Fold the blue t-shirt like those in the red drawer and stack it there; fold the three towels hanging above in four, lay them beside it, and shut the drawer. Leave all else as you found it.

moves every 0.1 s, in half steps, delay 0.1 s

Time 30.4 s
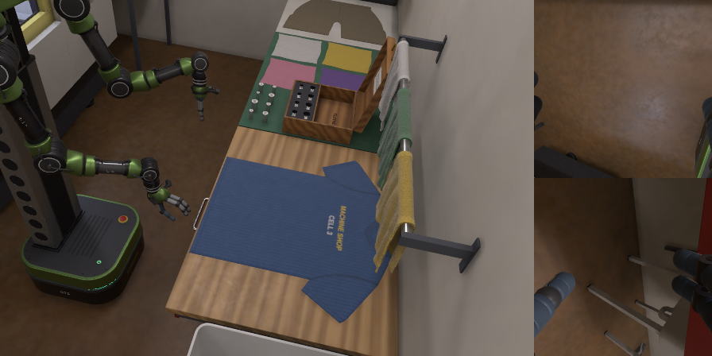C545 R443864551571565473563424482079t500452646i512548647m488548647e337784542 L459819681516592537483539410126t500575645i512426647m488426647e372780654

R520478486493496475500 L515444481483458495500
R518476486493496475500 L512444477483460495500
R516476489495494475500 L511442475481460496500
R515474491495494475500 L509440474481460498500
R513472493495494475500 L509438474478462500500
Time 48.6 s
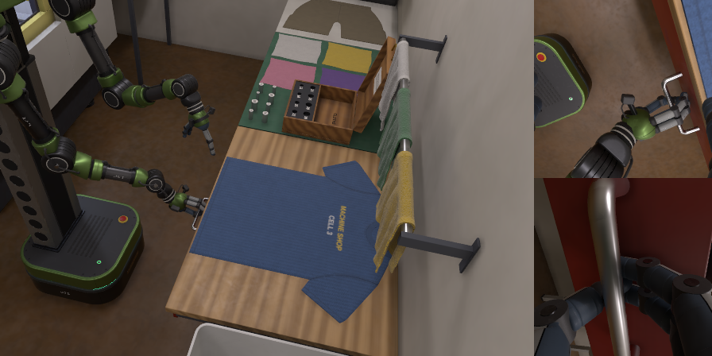C545 R472849543596521480521402496000t500499642i512500644m488500644e346782542 L461797588500600500575500433126t500575645i512426647m488426647e376778632

R512498498
R498498500
hold
hold
hold
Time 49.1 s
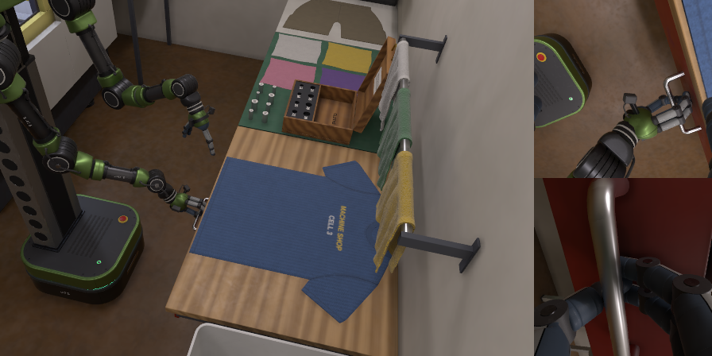C545 R473849543596521480521402496000t500499642i512500644m488500644e346782542 L461797588500600500575500433126t500575645i512426647m488426647e376778632

hold
hold
R488496502t500513492i500491495m500490495
R478494504t500496499i500507500m500507500
R476496505t500478504i500526503m500526503
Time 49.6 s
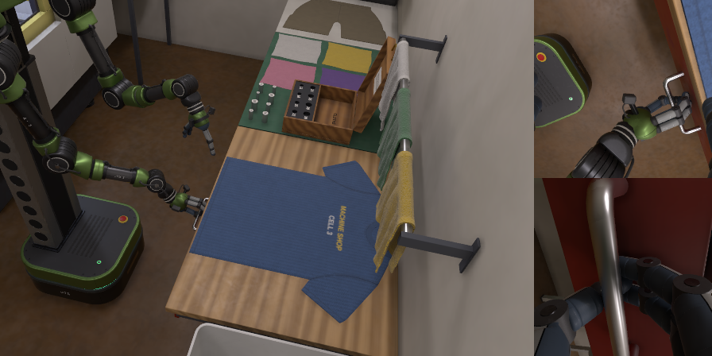C545 R472849543596521479520402496000t500498642i512501644m488501644e346782542 L461797588500600500575500433126t500575645i512426647m488426647e376778632

Rt500472504i500531503m500531503
Rt500470503i500526502m500526502
Rt500483501
hold
hold
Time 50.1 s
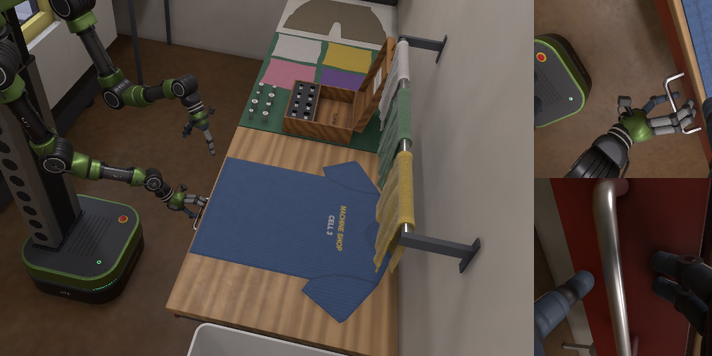C545 R470848544596521479520402496048t500467646i512531647m488531647e343783542 L461797588500600500575500433126t500575645i512426647m488426647e376778632

Ri500501500m500501500
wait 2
R482498504 L493500497500502500500t500491500i500509500m500509500
R462498505 L489502494500504500500t500488500i500512500m500512500
R439498510 L480502490500508500500t500489500i500511500m500511500
R423494511 L473504487502510502500t500489499i500511499m500511499
R406490509 L464506481502516502500t500489500i500511500m500511500
